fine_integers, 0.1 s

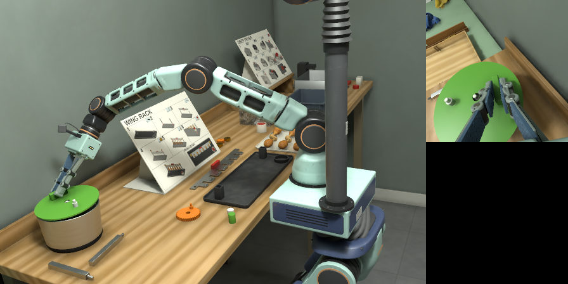R 690 395 151, 15 69 -71, 98 -22 -1, 13. Base. Camera -429 1170 714, 53 -77 -34, -84 -54 -9
69017,39542,15092,-19754,-15807,-8045,1297,0,0,0

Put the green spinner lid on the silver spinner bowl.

69017,39542,14492,-19728,-15763,-8054,0,-20,-13,1
